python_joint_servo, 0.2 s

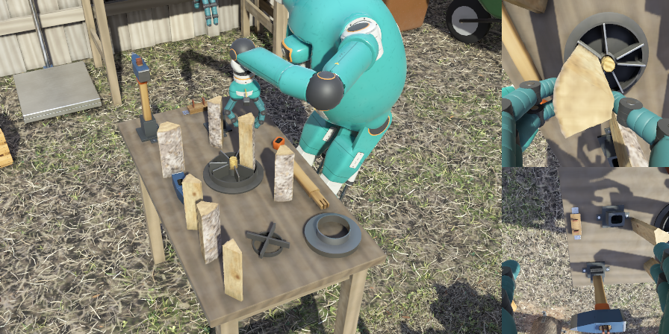R joints 107 75 -46 116 116 -112 -16, 386 -209 1112, 0 1 -100, 0 100 1, 126, tips 0 -75 146, 12 74 147, -12 74 147. L joints 97 68 -69 123 -86 90 56, 403 169 919, -2 3 -100, 93 -37 -2, 42, tips 0 29 145, 12 -31 147, -12 -30 147. Torso joints 432. Base. Camera 944 1445 1879, -31 -71 -63, -91 40 -1
right.servo_j([1.872, 1.310, -0.808, 2.027, 2.032, -1.951, -0.287])
right.gripper.move(0.126)
right.move_thumb(0.000, -0.075, 0.146)
right.move_index(0.012, 0.074, 0.147)
right.move_middle(-0.012, 0.074, 0.147)
left.servo_j([1.691, 1.184, -1.198, 2.150, -1.496, 1.570, 0.972])
left.gripper.move(0.042)
left.move_thumb(0.000, 0.029, 0.145)
left.move_index(0.012, -0.031, 0.147)
left.move_middle(-0.012, -0.030, 0.147)
torso.move(0.432)
base.move(0.000, 0.000, 0.000)

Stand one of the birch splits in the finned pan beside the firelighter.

left.servo_j([1.669, 1.178, -1.210, 2.156, -1.526, 1.554, 0.976])
left.gripper.move(0.028)
left.move_thumb(0.000, -0.006, 0.130)
left.move_index(0.012, -0.001, 0.137)
left.move_middle(-0.012, 0.000, 0.137)
